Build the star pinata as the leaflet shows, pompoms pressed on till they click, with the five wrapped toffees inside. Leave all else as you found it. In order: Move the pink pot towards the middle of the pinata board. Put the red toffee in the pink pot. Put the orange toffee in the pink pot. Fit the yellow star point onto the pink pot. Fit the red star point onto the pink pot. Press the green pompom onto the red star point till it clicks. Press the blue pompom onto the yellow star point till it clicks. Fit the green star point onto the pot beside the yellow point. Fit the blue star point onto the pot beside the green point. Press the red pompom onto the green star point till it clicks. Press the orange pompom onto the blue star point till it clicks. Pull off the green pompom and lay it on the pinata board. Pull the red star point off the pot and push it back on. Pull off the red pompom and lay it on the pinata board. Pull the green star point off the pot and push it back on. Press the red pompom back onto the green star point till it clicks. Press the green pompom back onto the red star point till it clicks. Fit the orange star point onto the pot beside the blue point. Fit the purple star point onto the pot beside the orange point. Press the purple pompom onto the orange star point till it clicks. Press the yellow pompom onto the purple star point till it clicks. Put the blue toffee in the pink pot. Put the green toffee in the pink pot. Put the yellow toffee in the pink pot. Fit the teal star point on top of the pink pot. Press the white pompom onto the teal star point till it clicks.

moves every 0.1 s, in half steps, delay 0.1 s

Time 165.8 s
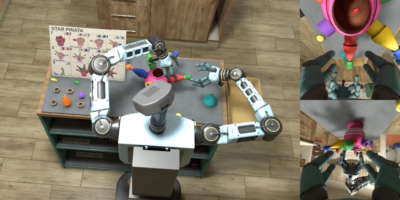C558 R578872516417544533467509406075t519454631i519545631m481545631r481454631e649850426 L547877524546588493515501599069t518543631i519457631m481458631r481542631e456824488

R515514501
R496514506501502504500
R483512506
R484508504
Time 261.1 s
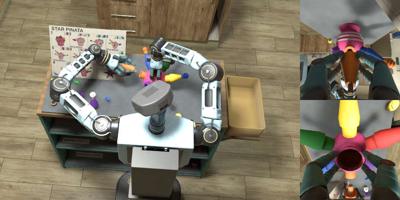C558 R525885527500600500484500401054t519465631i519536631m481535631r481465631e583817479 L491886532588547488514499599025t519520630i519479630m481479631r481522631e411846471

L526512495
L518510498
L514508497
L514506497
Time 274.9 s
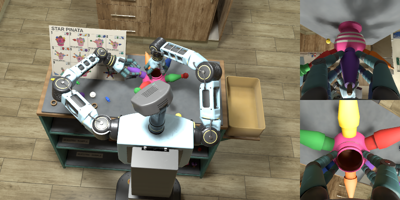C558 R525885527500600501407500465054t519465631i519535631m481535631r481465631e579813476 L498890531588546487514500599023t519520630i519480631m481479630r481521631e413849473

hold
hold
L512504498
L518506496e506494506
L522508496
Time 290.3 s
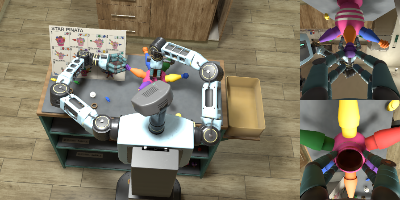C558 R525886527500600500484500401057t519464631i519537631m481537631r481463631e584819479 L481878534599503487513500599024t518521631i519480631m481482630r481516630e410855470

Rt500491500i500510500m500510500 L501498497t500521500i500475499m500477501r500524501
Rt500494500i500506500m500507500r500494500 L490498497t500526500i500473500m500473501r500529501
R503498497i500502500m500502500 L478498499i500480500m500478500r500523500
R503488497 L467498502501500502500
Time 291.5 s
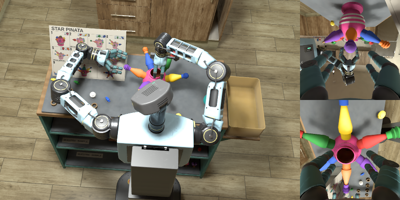C558 R530870521498600501488501401075t519455631i519546631m481545631r481455631e592810474 L480875534596519478522500598083t518550631i519451631m481451631r481550631e412850472

R585472395499476509500 L549484493512524540500
R584496393497476510500 L549484493515524541500
R584518393497476510500 L549484493517524541500
R579544397497476510500e608542435 L550484492519524540500
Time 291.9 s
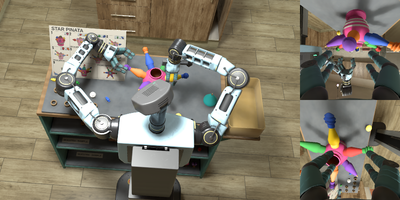C558 R543864505492600501501501400075t519455631i519546631m481545631r481455631e612808463 L488873533585541468536500593083t518550631i519451631m481451631r481550631e418844478

R573566403497476510500e599554439 L550486490518524538500e558452530
R558590413495476510500e583560453 L550486490520524537500
R543606425495476510500e567566469 L550486490522524537500
R524620442495478510500e545560490 L550486492524524538500
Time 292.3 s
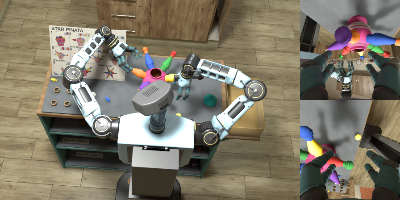C558 R555873489486599499514501401075t519455631i519546631m481545631r481455631e629816452 L495871532568562462548500588083t518550631i519451631m481451631r481550631e427836482

R508624457496478508500 L549488493524524536500
R496614472496484506500 L548488491526524535500
R488598479498490505500 L547490489527526533500
R489572487 L549488489529524532500
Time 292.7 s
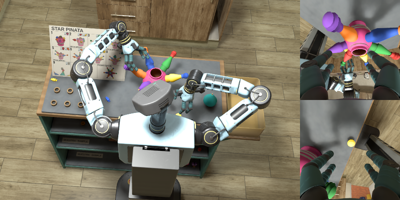C558 R557893481481598495526500404075t519455631i519546631m481545631r481455631e635825452 L503869531548580464560500580083t518550631i519451631m481451631r481550631e437828485

R490548491501498502500 L549490489529524532500
R496526495 L549490489531524531500
L549492489532524529500
L549496489532524529500
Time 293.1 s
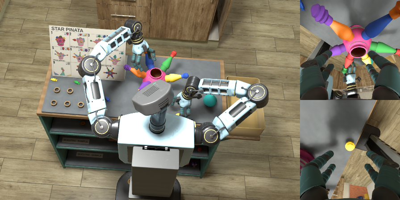C558 R556903480480598494528499404075t519455631i519546631m481545631r481455631e634828456 L511868530527592472571500570083t518550631i519451631m481451631r481550631e447822486

L548498487533524526500
L546500487532524524500
L545506488531522521500
L539516490525518516500
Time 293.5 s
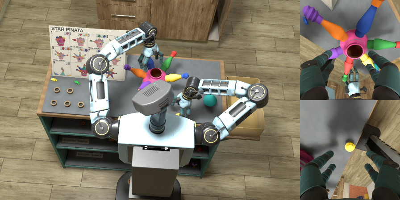C558 R556904480480598494528500404075t519455631i519546631m481545631r481455631e634828456 L519868529509599488580500560083t518550631i519451631m481451631r481550631e456816485

L533526492519512512500
L521532494
L509530495
L501522496
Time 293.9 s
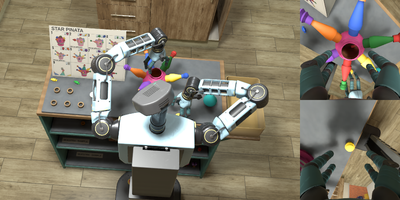C558 R556904480480598494528500404075t519455631i519546631m481545631r481455631e634828456 L525871528500600499585500553083t518550631i519451631m481451631r481550631e462814484

hold
hold
hold
hold
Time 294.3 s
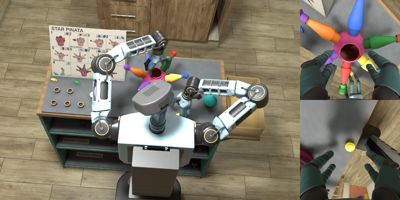C558 R556904480480598494528500404075t519455631i519546631m481545631r481455631e634828456 L525874528500600500585500553083t518550631i519451631m481451631r481550631e462815484

hold
hold
R496500499 L495498498
hold
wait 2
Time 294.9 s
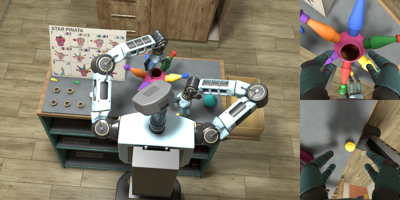C558 R555904480480598494528500404075t519455631i519546631m481545631r481455631e634828456 L525874528500600500585500553083t518550631i519451631m481451631r481550631e461815484

R497498497
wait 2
Rt500513500i500487500m500488500r500512500 L497508497
R499498498 L499518498500502500500
Rt500513500i500488500m500488500r500512500 L499532498e504508505
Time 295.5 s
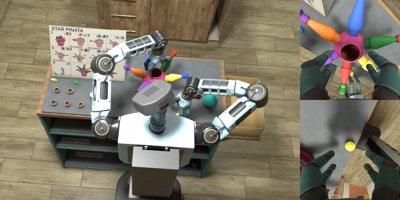C558 R555904480480598494528500404064t519460631i519541631m481541631r481459631e634828456 L524875528500600500585500553083t518550631i519451631m481451631r481550631e461815484

Rt500502500i500498500m500498500r500502500 L499542498
R497508497t500506500i500491499m500491499r500509499 L497544499
R492518496t500501500i500498500m500497500r500502500 L497540497
R489534493t500507500i500490499m500490499r500510499e484500521 L497530499
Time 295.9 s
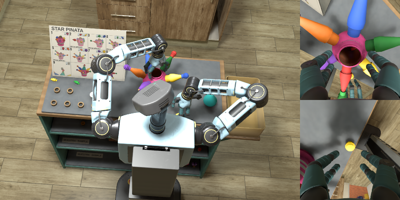C558 R555904480480598494528500404046t519469631i519532631m481532631r481468631e634828456 L525881528500600500585500552083t518550631i519451631m481451631r481550631e461817485

R487546492502500499500t500501500i500499500m500498500r500502500 L497520499
R488548491t500504499i500493499m500493499r500507499
R489542493t500499500i500501500m500502500r500499500e489520523 L499504496
R492530496i500502501r500498501e495522517
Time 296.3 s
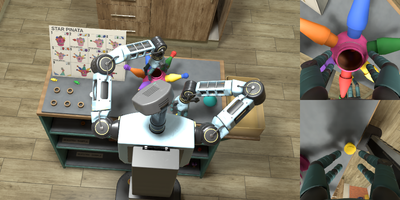C558 R553912479480598494528500404037t519473630i519526630m481526631r481474630e631828460 L524885528500600500585500552083t518550631i519451631m481451631r481550631e461818486

R495520498i500503501r500497501e500526513
hold
hold
hold
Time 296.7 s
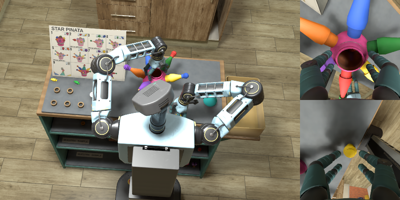C558 R553915479480598494529500404041t519472631i519529631m481529631r481471631e631831462 L525885528500600500585500552083t518550631i519451631m481451631r481550631e461818486

hold
Rt500510500i500495500m500490500r500505500 Lt500488500i500511500m500512500r500488500
R499502496 L497500499
Rt500505500i500495500m500494500r500505500 Lt500488500i500511500m500512500r500489500
Rt500503500i500495500m500496500r500505500 Lt500490500i500511500m500510500r500489500
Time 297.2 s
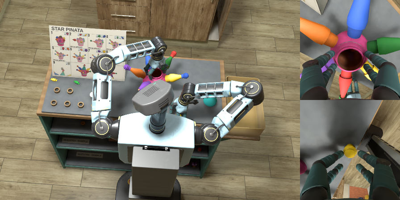C558 R553915479480598494528500404029t519480631i519525631m481521631r481475631e631832462 L525885528500600500585500552065t518540631i519459631m481460631r481541631e461818486

R497500499i500495500r500505500 L499500498t500496500i500505500m500505500r500495500
Rt499500500i500499500m500499500r500501500 Lt500492499i500511499m500513499r500488499
R497498499t500504499i500493498m500494498r500506498 Lt500488498i500518497m500521497r500481497
R499496498t500506498i500492497m500492497r500508497 Lt500487497i500519496m500522495r500480496
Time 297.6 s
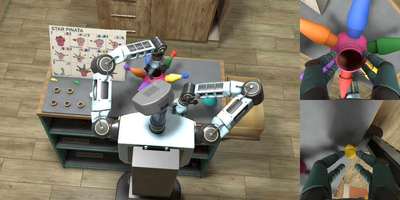C558 R553915479480598494528500404025t519480631i519522631m481519631r481479631e631832462 L525885528500600500585500552055t518536631i519464631m481463631r481536631e461818486

R502488499i500492498m500492498 Lt500488498m500521496
R504476501t500506498i500491497m500494498r500507498
R512456509498502505500t500507498i500490497m500495499r500505499 Li500517497
R522438520496502512500t500508498i500488497m500495499r500505499
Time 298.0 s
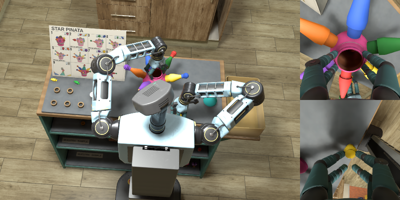C558 R553913479480598494528500404021t519482630i519520630m481511628r481487628e632832461 L525885528500600500586500552053t519535631i519465631m481464631r481536631e461818486

R533428537494506524500t500507498i500489497m500497499
R539428550491508533500t500505499i500492498m500500501r500500501 L499498496
R545432558489510540500t500503500i500494499m500504502r500496502 L499492496
R546438562489512545500t500502500i500496499m500506502r500494502 L499488496500498500500
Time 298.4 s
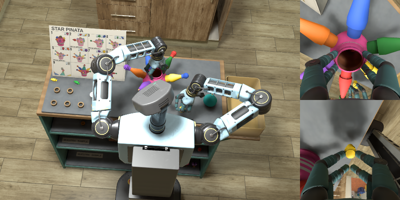C558 R558902485467594492525500403019t519484630i519519631m481509628r481490628e639834452 L525885528500600500586500552053t519535631i519465631m481464631r481536631e461818486

R547440564489512546500t500501500i500498500m500506502r500494502 L497488499500486500500
R547442564491512546500m500505501r500495501 L497488499502470499500
R545444565491512546500t500500499i500499500m500504501r500496501 L497492497502448499500
R545446566493512545500t499500500i500499500 L499492496500428500500
